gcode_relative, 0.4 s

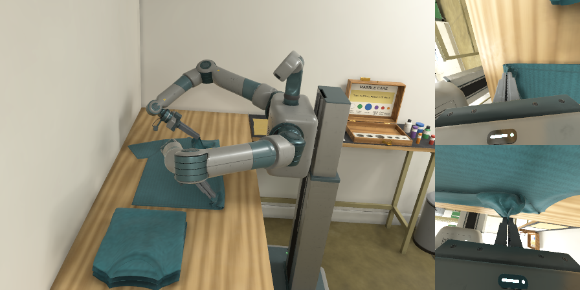R 464 -281 94, -84 -5 -54, 6 -100 0, 4. L 348 196 54, -64 -4 -77, 76 4 -64, 2. Base. Camera 294 1627 977, 3 -90 -44, -100 -6 6

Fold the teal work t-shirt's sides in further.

T1 G91 G1 X-52.1 Y-2.1 Z25.6 A-0.1 B-1.0 C0.2 S2.8
T2 G91 G1 X-18.6 Y-0.6 Z11.6 A-0.1 B-0.7 C0.0 S0.0
